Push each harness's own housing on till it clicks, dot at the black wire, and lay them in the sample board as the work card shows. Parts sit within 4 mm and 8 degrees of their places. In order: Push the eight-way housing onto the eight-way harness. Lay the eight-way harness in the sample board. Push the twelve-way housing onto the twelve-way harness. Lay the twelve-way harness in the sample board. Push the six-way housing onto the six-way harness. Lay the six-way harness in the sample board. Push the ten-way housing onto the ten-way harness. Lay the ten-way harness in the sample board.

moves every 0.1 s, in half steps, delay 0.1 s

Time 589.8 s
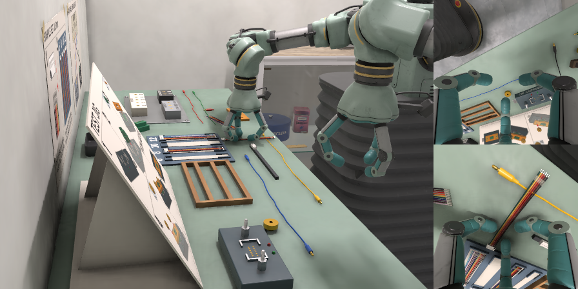C520 R523611567499600502519502402033t500475632i521513632m479512632e528556636 L564577439500600500526500403049t500532633i528484633m472483634e627532411

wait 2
R502502501
R502506501501498498500
R502508501
R502506501
hold
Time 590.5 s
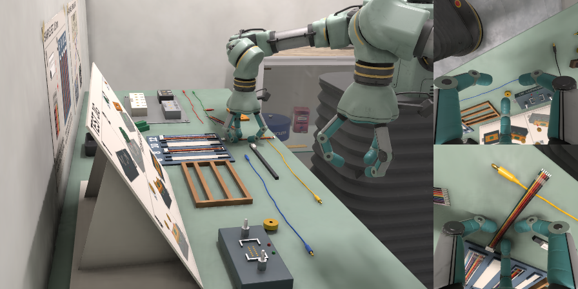C520 R523612567500600503519503402033t500475632i521513632m479512632e528557636 L564577439500600500526500403049t500532633i528484633m472483634e627532411

hold
Rt500509500i493496500m507496500
Rt500502500i499499500m501499500
Rt500503498i496498498m504498498
Rt500502498i496498498m504498498
hold
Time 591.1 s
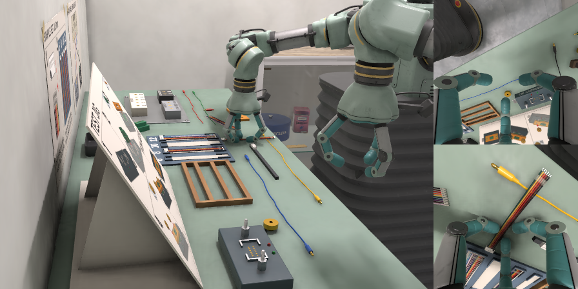C520 R523612567500600503520503402025t500479632i518510631m482510631e528557635 L564577439500600500526500403049t500532633i528484633m472483634e627532411

Rt500502500
Rt500502500i499499500m502499500
Ri499499500
Rt500503500
Rt500503499i498498499m502498499
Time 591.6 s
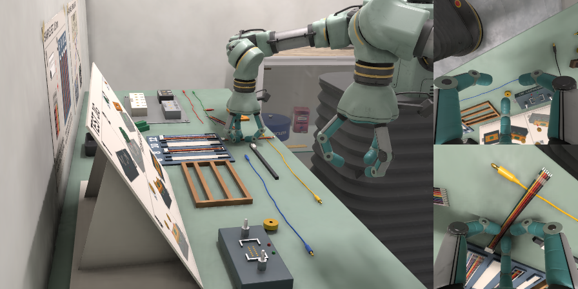C520 R523613567500600503519503402018t500482631i514509630m486509631e528557635 L564577439500600500526500403049t500532633i528484633m472483634e627532411

hold
hold
R502496501i499498500
R502492501
R503486502
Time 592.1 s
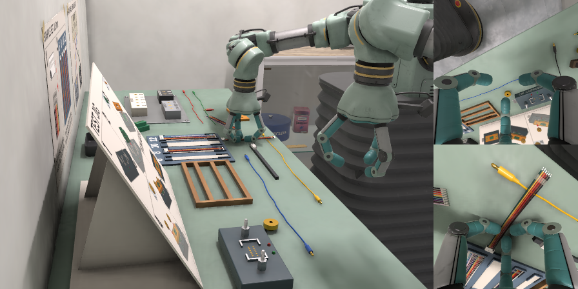C520 R523612567500600503520503402016t500482632i513509630m487509631e528557635 L564577439500600500526500403049t500532633i528484633m472483634e627532411

R506476502t500504498i499498499m501497499
R502456497
R491440485
R467440461
R442452434502500501500
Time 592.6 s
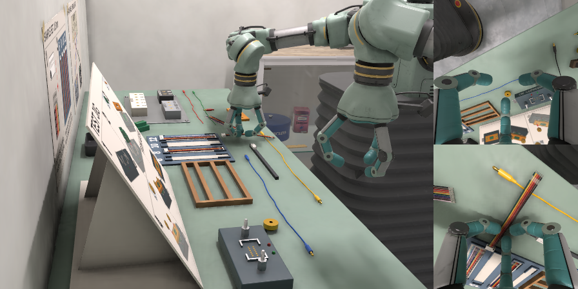C520 R522606566500600503520503402016t500482632i513509631m488509631e526552633 L564577439500600500526500403049t500532633i528484633m472483634e627532411

R424470412
R416482403m500496500
R413492401502500501500
R411496399
R411502399502500501500
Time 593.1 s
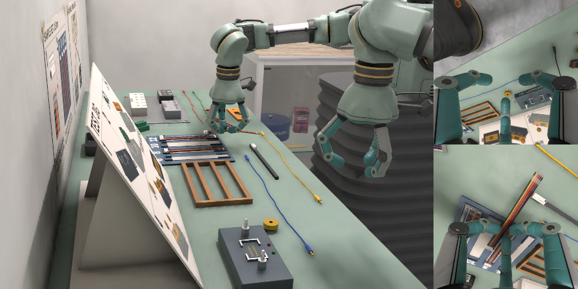C520 R509601550500600504520504402016t500482632i513509631m487508631e522547617 L564577439500600500526500403049t500532633i528484633m472483634e627532411

R412508402
R420516411
R431522425
R448522446t500505497i500497500
R464518464
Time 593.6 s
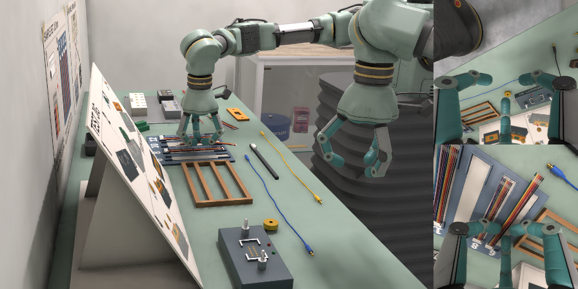C520 R492603531500600505520505402016t500482632i512509630m487508631e523544592 L564577439500600500526500403049t500532633i528484633m472483634e627532411

R481512482
hold
hold
hold
hold
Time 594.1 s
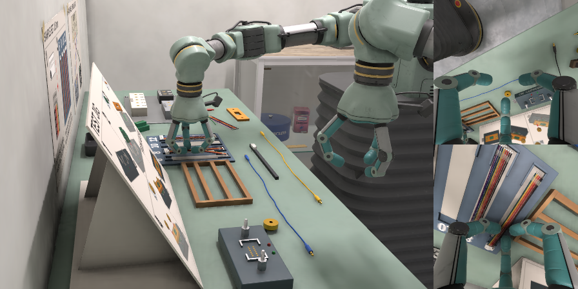C520 R488606526500600505520505402016t500482632i512509631m487508631e525545584 L564577439499600500526500403049t500532633i528484633m472483634e627532411

R504504501499498502500
R509510502496496502500
R509516502494494501500
R506518502
R503514502
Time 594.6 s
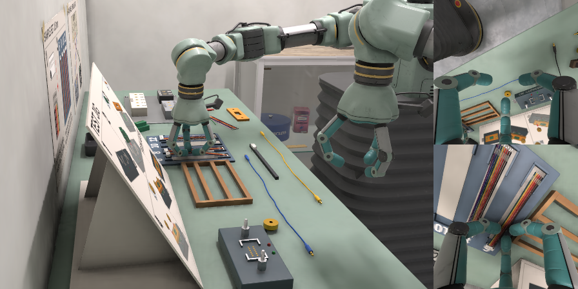C520 R488608526499600503521503402016t500482632i513508631m487508631e525547585 L564577439499600500526500403049t500532633i528484633m472483634e627532411

R503510502
R503506502i501497500
hold
hold
hold
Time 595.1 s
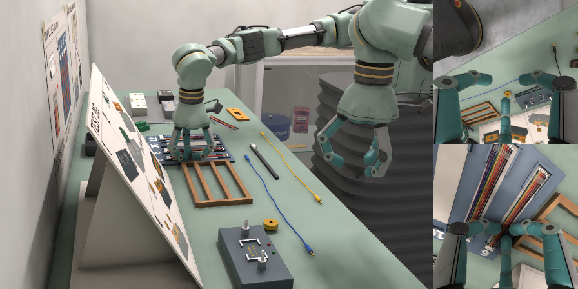C520 R488610526499600502522502403016t500482632i513508631m487508632e525548586 L564577439500600500526500403049t500532633i528484633m472483634e627532411

Rt500504498i501498500m500497500
Rt500501499i500499500m500499500
Rt500499500i501500500m499500500
Rt500498500i502501500m498501500
Rt500496500i504502500m496502500
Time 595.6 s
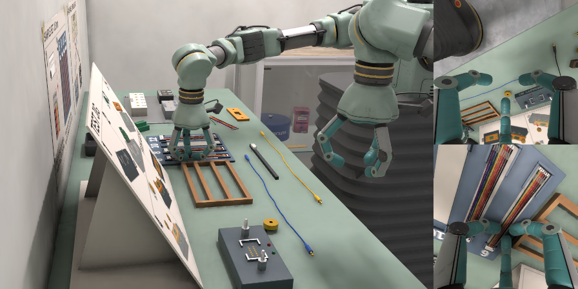C520 R488610526499600502522502403016t500482632i513508631m487508632e525549586 L564577439500600500526500403049t500532633i528484633m472483634e627532411

Rt500494500i506504500m493504500
Ri506503501
Rm496502501
Rm498501501
hold
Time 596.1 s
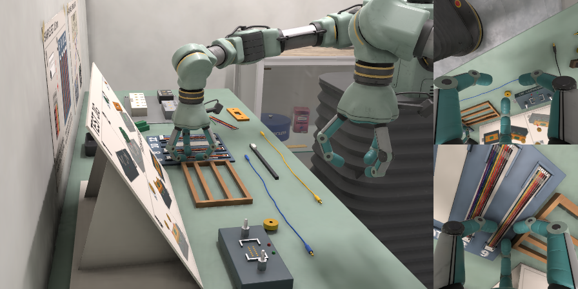C520 R488610526499600502522502403031t500476632i520512632m480512632e525549586 L564577439500600500526500403049t500532633i528484633m472483634e627532411

Rm499500500
R502490501
R502482501
R502474501
R503474502
R502480504
hold
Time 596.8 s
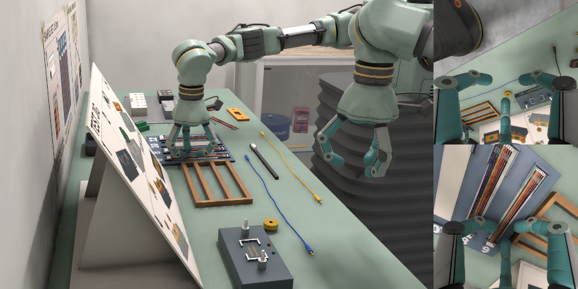C520 R488607526499600502522502403032t500475632i520512632m479512632e525547586 L564577439500600500526500403049t500532633i528484633m472483634e627532411

hold
hold
hold
R503484505500492500500t500495500i506503500m495503500
R505470509500482500500
R510448523500466500500t500496500
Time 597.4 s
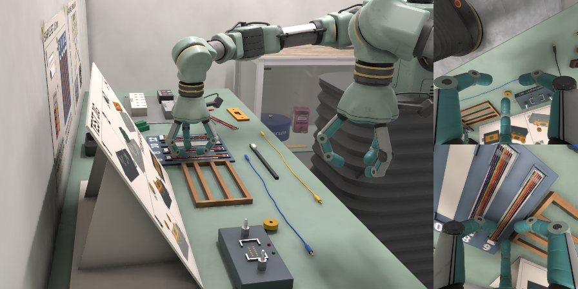C520 R488606526499600502523502403035t500474633i522513632m478513632e525546586 L564577439500600500526500403049t500532633i528484633m472483634e627532411

R516436541500452500500m498501500
R524436573500436500500
R535446601500424500500
R540462623501416498500
R544478634501414498500
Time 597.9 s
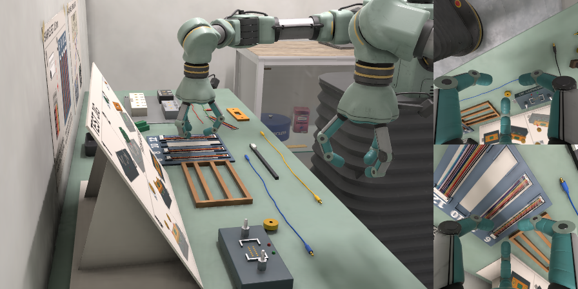C520 R491596535498600502554503416044t500470632i526515632m474515633e522538599 L564577439500600500526500403049t500532633i528484633m472483634e627532411

R549490638501412498500e510492645
R549496638500412497500
R549496638500412497500
R548498640501412498500
R548498640501412498500
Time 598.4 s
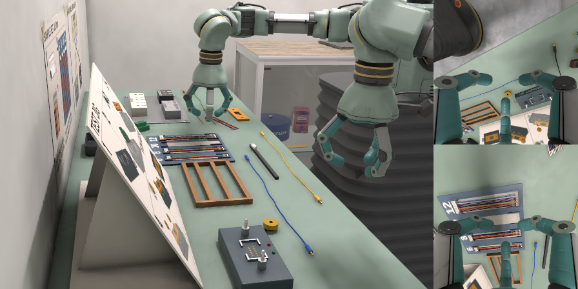C520 R500593561497600500592503461044t500470633i526515632m474515633e523535628 L564577439500600500526500403049t500532633i528484633m472483634e627532411

R548502640501410498500
R549508638501410498500
R547518634500412500500
R543534620500418500500
R536544600500428500500
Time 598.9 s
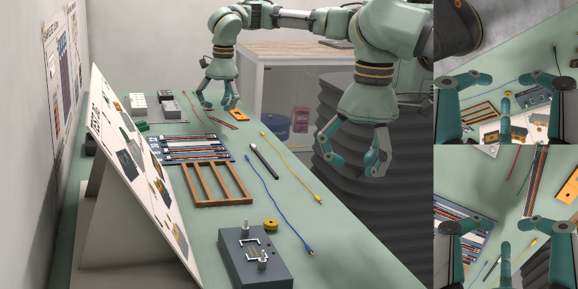C520 R508594588497600499598503520044t500470633i526515632m474515633e534532655 L564577439499600500526500403049t500532633i528484633m472483634e628532411

R525544571501444498500
R517538546501460498500
R510524526500476500500
hold
hold
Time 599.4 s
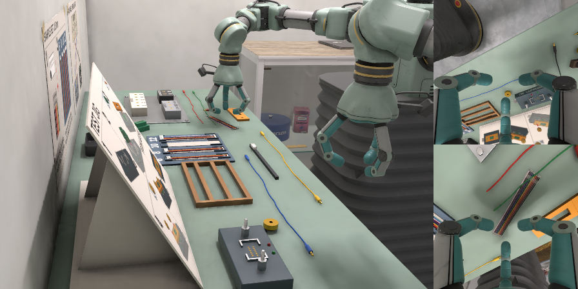C520 R513603603498600499583502555044t500470633i526515632m474515633e543535668 L564577439500600500526500403049t500532633i528484633m472483634e627532411

hold
hold
R505508504t500502500
R505520507t500504499i497498499m503498499
R507532508500502500500t500502500i498499500m502499500
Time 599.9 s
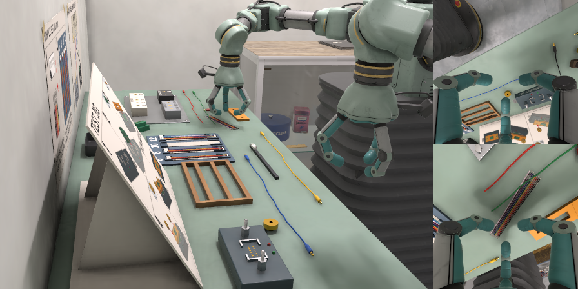C520 R513604603498600499583503556043t500471632i526515632m474515633e543535668 L564577439500600500526500403049t500532633i528484633m472483634e627532411

R507536508t500502499i498499499m503498499
R506534505t500499501i500500501m500500501
R505530504
R503524502
R502518501
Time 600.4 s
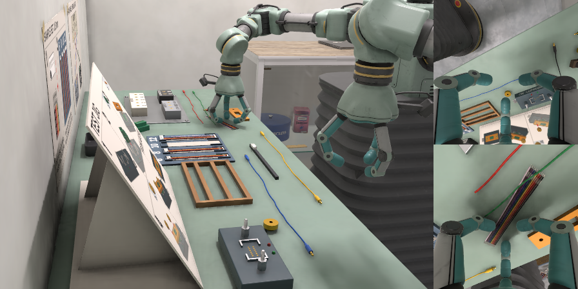C520 R514611604498600499583502556040t500472633i525514633m476514633e544539668 L564577439500600500526500403049t500532633i528484633m472483634e627532411

hold
hold
hold
Rt500509500i493496500m507496500
Rt500512500i490494500m510494500
Rt500511499i490494500m510494500
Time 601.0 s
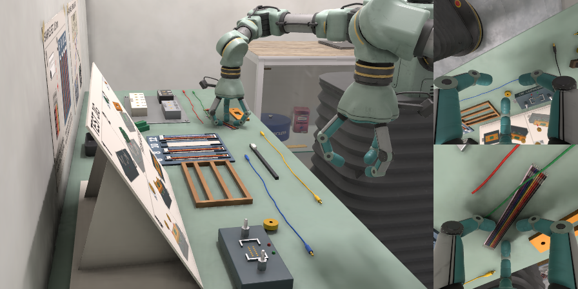C520 R514612604498600499583502555036t500474633i523513633m477513633e544540668 L564577439499600500526500403049t500532633i528484633m472483634e627532411

Rt500499498i500498498m500498498
Rt500501496i499496496m501496496
Ri499497496m501497496
Rm501498498
Ri499498499m501498499
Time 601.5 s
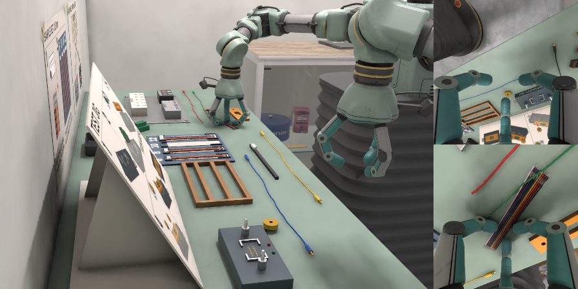C520 R514612604498600499583503555028t500476632i518512631m483512631e544540668 L564577439500600500526500403049t500532633i528484633m472483634e627532411

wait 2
R502496501
R503494500
R509494492
R520494478500504500500t500504499i498497500m502497500
R536492457500526500500
